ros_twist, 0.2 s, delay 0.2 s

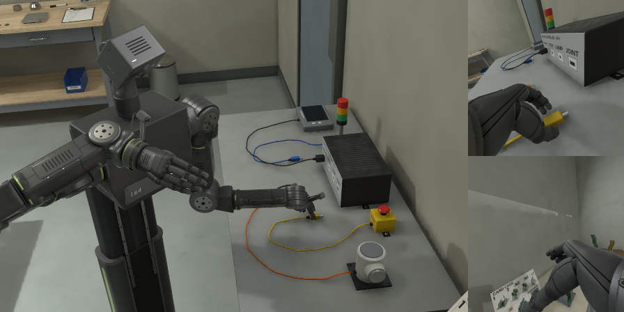R 452 -92 624, 52 66 -54, 85 -34 40, 81, tips 13 -10 103, 18 89 104, 3 90 105, -11 90 102, -24 88 86. L 233 544 25, 24 33 -91, 80 -60 0, 30, tips 12 -18 105, 20 -60 105, 5 -60 106, -8 -34 55, -18 -33 50. Base. Camera 1172 -607 1224, -64 55 -54, 68 73 -6

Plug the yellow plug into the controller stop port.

right_twist: {linear: {x: 0.000, y: -0.003, z: 0.000}, angular: {x: 0.00, y: 0.00, z: 0.00}}
right_gripper: {position: 0.081}
right_thumb: {thumb_x: 0.000, thumb_y: 0.000, thumb_z: 0.000}
right_index: {index_x: 0.000, index_y: 0.000, index_z: 0.000}
right_middle: {middle_x: 0.000, middle_y: 0.000, middle_z: 0.000}
right_ring: {ring_x: 0.000, ring_y: 0.000, ring_z: 0.000}
right_little: {little_x: 0.000, little_y: 0.000, little_z: 0.000}
left_twist: {linear: {x: 0.000, y: -0.002, z: 0.001}, angular: {x: 0.00, y: 0.00, z: 0.00}}
left_gripper: {position: 0.030}
left_thumb: {thumb_x: 0.000, thumb_y: 0.000, thumb_z: 0.000}
left_index: {index_x: 0.000, index_y: 0.000, index_z: 0.000}
left_middle: {middle_x: 0.000, middle_y: 0.000, middle_z: 0.000}
left_ring: {ring_x: 0.000, ring_y: 0.000, ring_z: 0.000}
left_little: {little_x: 0.000, little_y: 0.000, little_z: 0.000}
cmd_vel: {linear: {x: 0.000, y: 0.000}, angular: {z: 0.00}}
